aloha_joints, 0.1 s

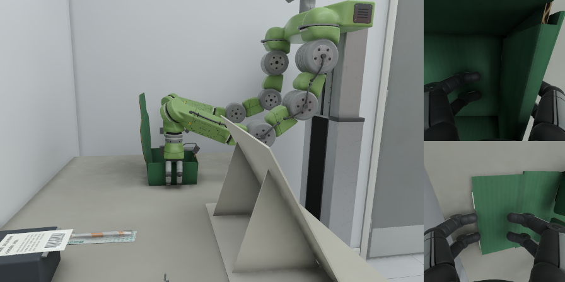R joints 9 5 50 49 146 133 38, 557 -204 7, 2 26 -97, 3 96 26, 45, tips 18 -34 131, 18 28 130, -18 28 130, -18 -32 131. L joints -5 16 24 71 123 143 37, 562 164 1, 2 3 -100, 2 100 3, 43, tips 18 30 130, 18 -29 130, -18 -29 130, -18 30 131. Torso joints 635. Base. Camera 604 1214 364, -16 -97 -20, -99 16 1
[-0.081, 0.278, 0.425, 1.237, 2.138, 2.490, 0.640, 0.34, 0.018, 0.030, 0.130, 0.018, -0.029, 0.130, -0.018, -0.029, 0.130, -0.018, 0.030, 0.131, 0.149, 0.091, 0.878, 0.854, 2.555, 2.326, 0.666, 0.36, 0.018, -0.034, 0.131, 0.018, 0.028, 0.130, -0.018, 0.028, 0.130, -0.018, -0.032, 0.131, 0.635, 0.000, 0.000, 0.000]

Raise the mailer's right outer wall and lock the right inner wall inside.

[-0.095, 0.273, 0.390, 1.234, 2.148, 2.444, 0.676, 0.48, 0.018, 0.030, 0.130, 0.018, -0.045, 0.138, -0.018, -0.043, 0.137, -0.018, 0.029, 0.130, 0.140, 0.092, 0.892, 0.853, 2.549, 2.351, 0.665, 0.21, 0.018, -0.030, 0.131, 0.018, 0.023, 0.129, -0.018, 0.023, 0.129, -0.018, -0.024, 0.129, 0.634, 0.000, 0.000, 0.000]
